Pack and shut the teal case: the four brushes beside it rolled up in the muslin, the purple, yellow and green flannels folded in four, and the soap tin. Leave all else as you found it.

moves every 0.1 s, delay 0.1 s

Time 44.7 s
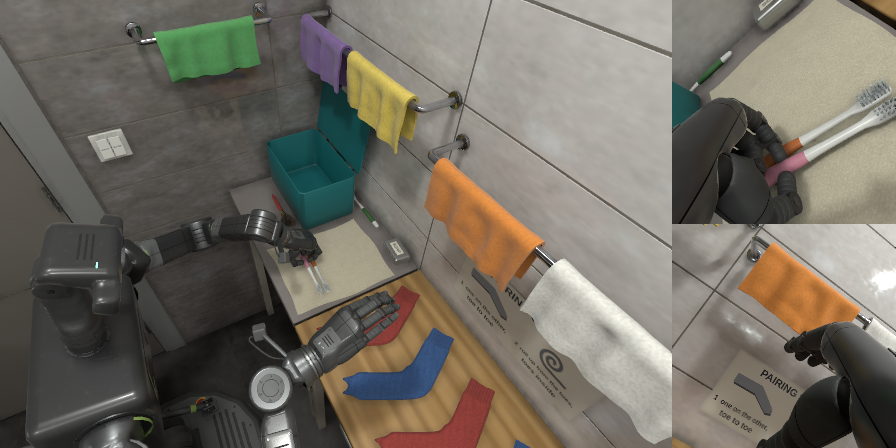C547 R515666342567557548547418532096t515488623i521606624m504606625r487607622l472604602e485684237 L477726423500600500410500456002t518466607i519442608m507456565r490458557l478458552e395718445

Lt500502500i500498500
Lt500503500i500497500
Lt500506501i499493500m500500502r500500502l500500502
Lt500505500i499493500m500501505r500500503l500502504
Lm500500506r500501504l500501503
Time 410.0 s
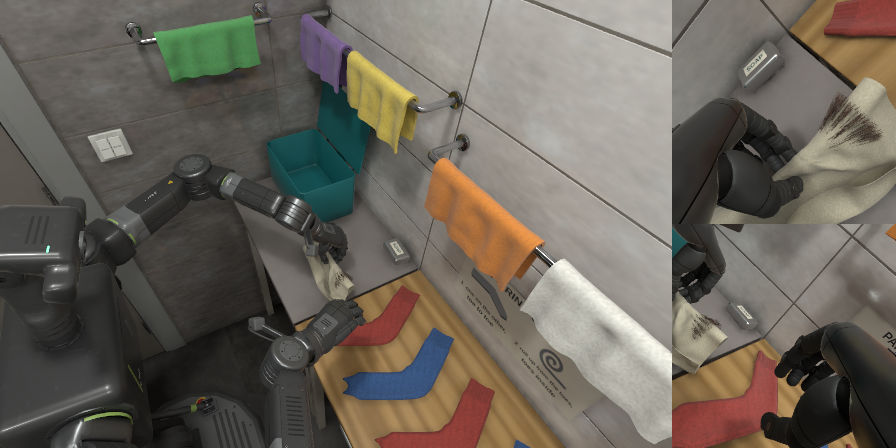C547 R501694356526591533557458571035t515522624i521572625m504572625r487573622l472575609e483645245 L496712416492600501405493468011t516466624i521439627m504442624r487445621l473446609e406663446

L497488500501499499500
L498488500t502477491i499516494m500505498r501502499
L498488499500499499500t502476491i499517494
L498487499500499499500
L497487500
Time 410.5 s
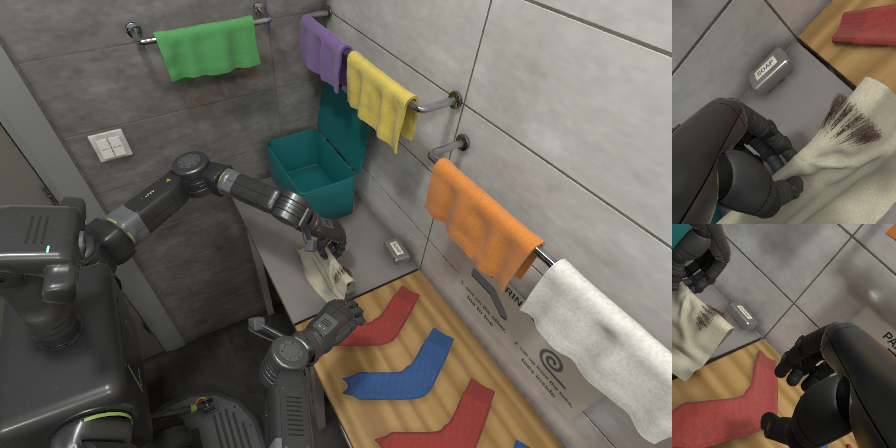C547 R501694356526591533557458571035t515522624i521572625m504572625r487573622l472575609e483645245 L495707416494600502406495467011t516466624i522439626m504442624r488445621l473446609e406661447

L497487500500499499500e499492500
L497489500m500506498e497492501
L498490500r500501500
L498492500501500499500
hold
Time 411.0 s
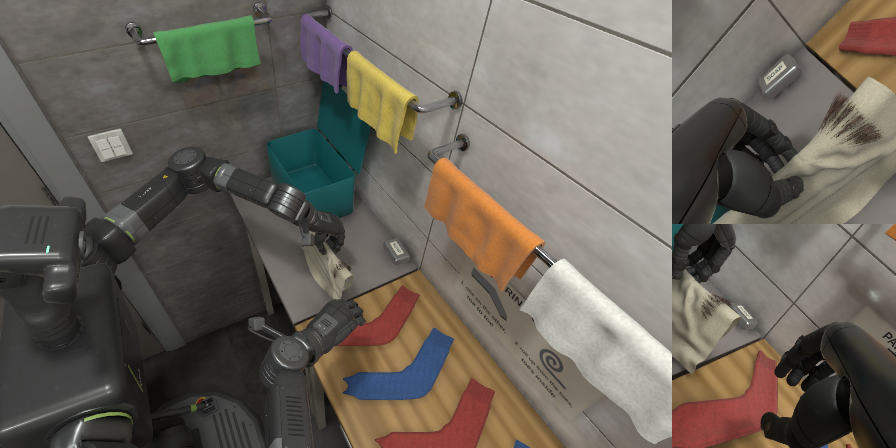C547 R501693356526591533557458571035t515522624i521572625m504572625r487573622l472575609e483645245 L494701416495600502406496466011t516466625i522439627m504442625r488445621l473446609e405658447

Lr500502499
hold
hold
Li498517494
hold
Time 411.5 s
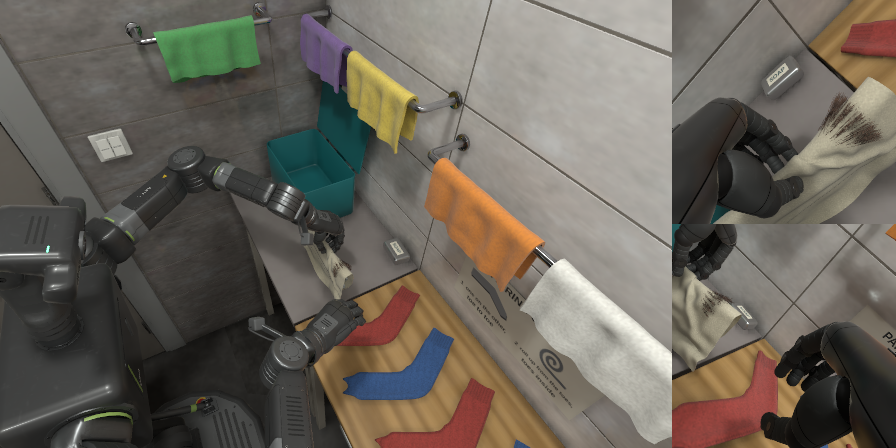C547 R501694356526591533557458571035t515522624i521572625m504572625r487573622l472575609e483645245 L494701416495600502406497466011t516466625i522439626m503442625r488445621l473446609e405658447

hold
Lr500501500
hold
hold
Li500518494
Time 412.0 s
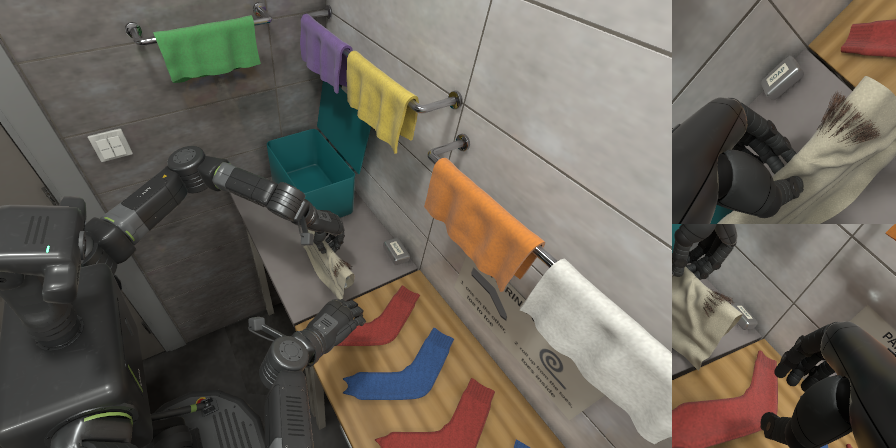C547 R501694356526591533557458571035t515522624i521572625m504572625r487573622l472575609e483645245 L494701416495600502406497466011t516466625i520439627m503442625r488446621l473446609e405658447

hold
Lt502475491l500501500
Lr500502499
Lm501506498
Lt502474490
